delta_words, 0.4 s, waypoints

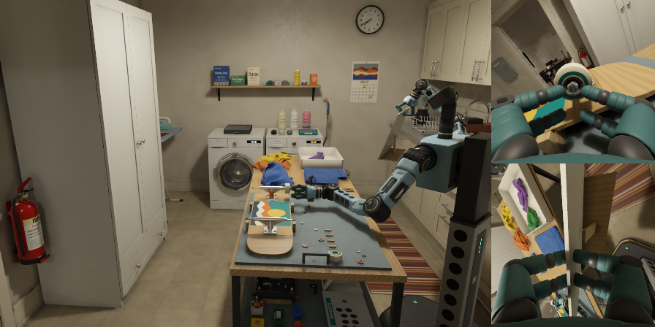R 980 327 2290, -37 90 23, 76 44 -48, 0, tips 19 -7 107, 19 6 108, -19 6 108, -19 -7 108. L 224 647 1792, -100 0 9, 8 52 85, 18, tips 19 17 109, 19 -17 109, -19 -17 109, -19 17 109. Base. Camera 738, 0 26 96, 100 1 0

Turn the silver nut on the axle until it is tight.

R up 1 tipaway 0t500509492i500487491m500486489r500517481 L right 1 down 2 away 2 tipaway 9 close 1t500500500i500501500m500500500r500500500 B500500500
